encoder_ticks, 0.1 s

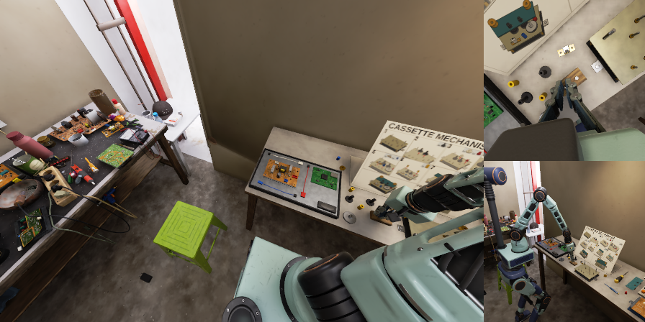R joints 46 29 8 126 -5 14 -9, 387 -265 836, 20 -9 -98, -43 -90 0, 8. Torso joints 335. Base. Camera -12 163 1462, 56 22 -80, 37 -93 0
2569,2377,2144,3478,1991,2202,1950,8,335,0,0,2048

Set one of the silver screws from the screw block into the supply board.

2571,2381,2145,3478,1992,2200,1949,0,335,0,0,2048
